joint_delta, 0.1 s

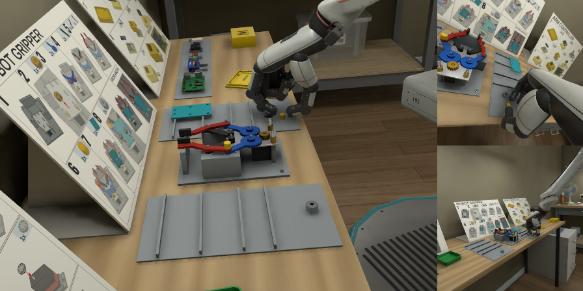R joints 2 -1 140 -73 31 92, 501 -94 808, 0 0 -100, 71 -71 0, 6, tips 25 47 155, 25 86 156, 9 62 105, -14 57 94, -30 55 84. Torso joints 411. Camera 914 695 1255, -28 -82 -50, -93 36 -9

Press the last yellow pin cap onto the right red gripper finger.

R500500500500500500494t500505500i501495500m500500500r500500500l500500500
